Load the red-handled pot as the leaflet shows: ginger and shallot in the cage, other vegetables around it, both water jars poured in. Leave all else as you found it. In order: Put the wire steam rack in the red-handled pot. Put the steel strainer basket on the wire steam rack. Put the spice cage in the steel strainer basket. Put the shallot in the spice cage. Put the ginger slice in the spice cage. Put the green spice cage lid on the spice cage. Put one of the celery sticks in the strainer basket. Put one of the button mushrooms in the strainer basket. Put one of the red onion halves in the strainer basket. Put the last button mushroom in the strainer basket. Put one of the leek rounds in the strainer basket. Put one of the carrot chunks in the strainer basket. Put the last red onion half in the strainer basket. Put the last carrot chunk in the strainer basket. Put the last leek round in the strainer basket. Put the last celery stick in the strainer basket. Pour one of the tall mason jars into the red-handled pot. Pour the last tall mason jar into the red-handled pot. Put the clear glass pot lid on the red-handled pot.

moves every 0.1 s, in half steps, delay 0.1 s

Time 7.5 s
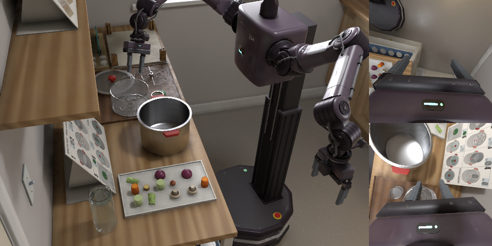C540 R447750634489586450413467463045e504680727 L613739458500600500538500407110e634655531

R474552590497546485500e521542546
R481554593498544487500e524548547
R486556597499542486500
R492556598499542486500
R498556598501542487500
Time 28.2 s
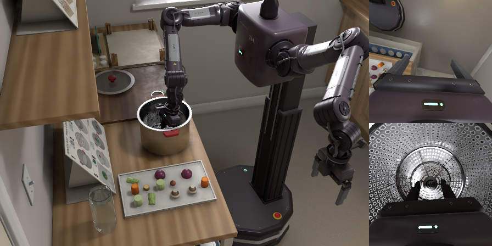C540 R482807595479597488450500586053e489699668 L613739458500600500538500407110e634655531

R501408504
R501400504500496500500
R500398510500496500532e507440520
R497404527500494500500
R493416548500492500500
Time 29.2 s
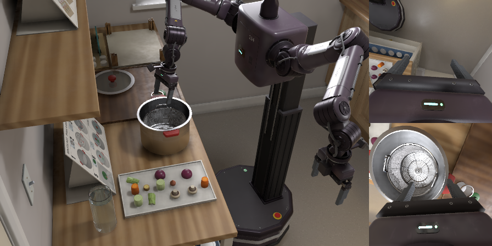C540 R477770619480597484438501579085e493679704 L613739458500600500538500407110e634655531

R483498602500488500500
R483500602500488500500
R482506600501488502500
R484524586501488502500
R489546570500490500500
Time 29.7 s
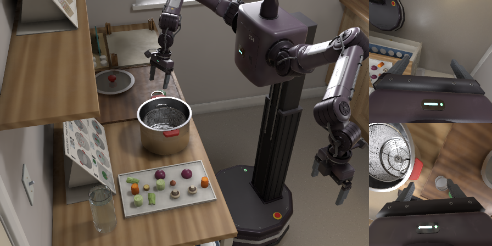C540 R472771646481596481429500571085e504686730 L613739458500600500538500407110e634655531

R491564546500494500500
R495570524500496500500
R500562510500496500500
R501544504
R502522503
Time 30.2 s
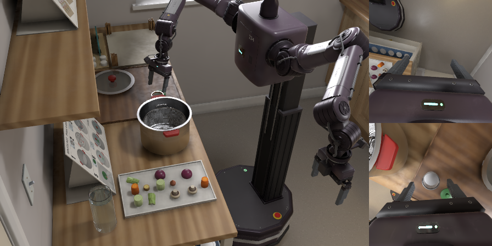C540 R470787654483597481425500567085e505693733 L613739458500600500538500407110e634655531

hold
hold
hold
R501520502
R501542502e490524490
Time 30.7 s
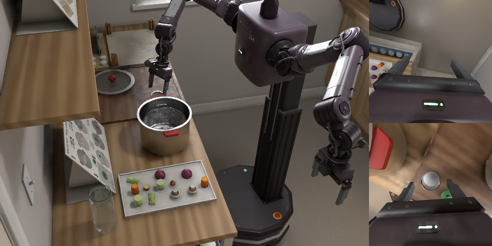C540 R470789654483596480426500567085e504694733 L613739458500600500538500407110e634655531

R501548502e490534493
R500540503500500500460
R501526504500500500460
R504514505500500500460
R501502502
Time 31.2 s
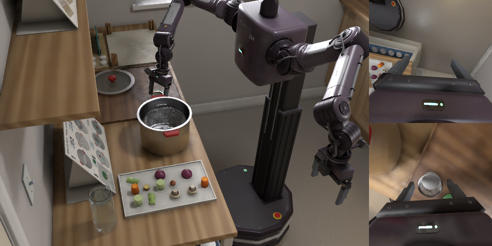C540 R470800654483597481426500567085e503699731 L613739458500600500538500407110e634655530

hold
R501500502500500500460
R501500502500500500460
R501500502498500501490
R501500502498500501490
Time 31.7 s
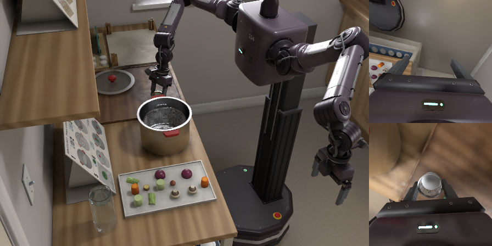C540 R470800654483597481426500567059e503699732 L613739458500600500538500407110e634655530

R502500503500500500490
hold
hold
R500476503
R500448503
R501420502
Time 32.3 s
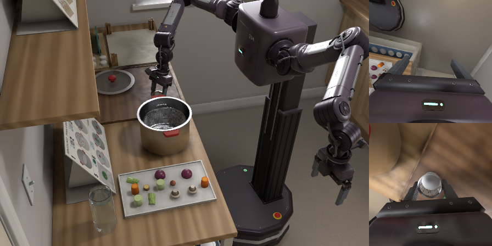C540 R470797654483597481426500567059e504698733 L613739458500600500538500407110e634655530

R504402502
R502394503
R502392499
R502396486e499460488
R506406468
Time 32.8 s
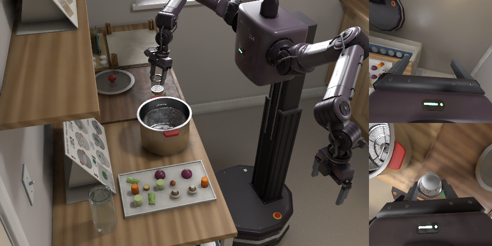C540 R471770654483596480426500567059e507690735 L613739458500600500538500407110e634655530

R512430439
R518456413e459448426
R520484401e458446409
R520500399e461460402
R522506397
